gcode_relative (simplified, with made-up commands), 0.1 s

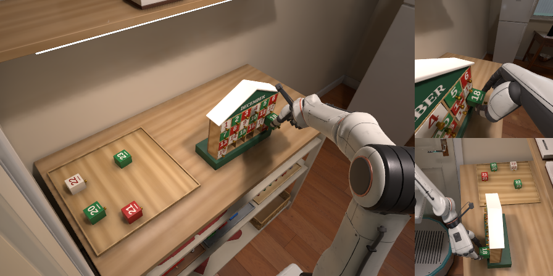R 581 -400 137, 51 7 -86, 12 -99 -1, 21, tips 21 37 176, 21 96 178, 10 64 89, -15 61 79, -31 59 72. Base. Camera 89 345 852, 55 -44 -71, -58 -81 6

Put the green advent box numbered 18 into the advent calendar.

G91 G1 X2.4 Y0.7 Z-0.8 A0.1 B0.1 C-0.5 S5.8
